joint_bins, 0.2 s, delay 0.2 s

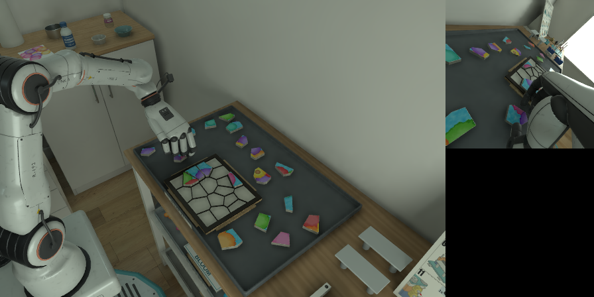R joints -33 18 104 -62 92 99, 538 157 28, 0 0 -100, 19 -98 0, 26, tips 24 33 154, 23 100 156, 9 62 105, -14 57 94, -31 56 84. Torso joints 357. Base. Camera 194 -623 807, 41 61 -68, 82 -58 -3

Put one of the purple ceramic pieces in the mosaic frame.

128 130 130 129 124 132 49 128 128 128 128 128 128 128 128 128 128 128 128 128 128 128 128 128 128 128
